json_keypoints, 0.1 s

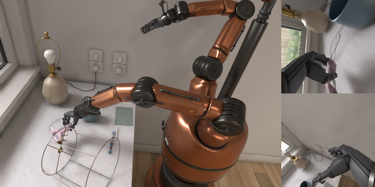R 363 -359 1264, 77 36 -54, 17 -92 -37, 81, tips 13 -10 103, 18 89 104, 3 90 105, -11 90 102. L 695 2 842, 24 35 -91, -78 63 4, 24, tips 13 -20 104, 21 -57 105, 5 -58 105, -9 -36 47. Camera 416 737 1688, -6 -79 -62, -99 -2 12
{"right": {"points": [270.9, -401.6, 1328.7, 354.2, -312.9, 1282.8, 371.2, -405.0, 1246.0], "thumb": [12.5, -10.3, 103.3], "index": [17.8, 89.0, 104.3], "middle": [3.3, 89.6, 105.3], "ring": [-10.6, 89.9, 102.2]}, "left": {"points": [666.6, -39.7, 951.0, 677.9, 16.0, 843.0, 712.3, -12.0, 841.3], "thumb": [12.6, -20.1, 104.3], "index": [20.7, -56.6, 105.4], "middle": [5.0, -57.7, 105.0], "ring": [-8.7, -36.1, 46.9]}}

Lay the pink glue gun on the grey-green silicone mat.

{"right": {"points": [270.7, -401.8, 1329.7, 354.0, -313.0, 1283.7, 371.1, -405.1, 1247.0]}, "left": {"points": [666.0, -42.2, 1001.3, 683.3, 9.3, 893.3, 706.6, -9.7, 892.1], "thumb": [15.9, -52.3, 90.8], "index": [17.6, -38.7, 99.1], "middle": [4.4, -42.2, 98.5], "ring": [-8.7, -35.8, 46.6]}}
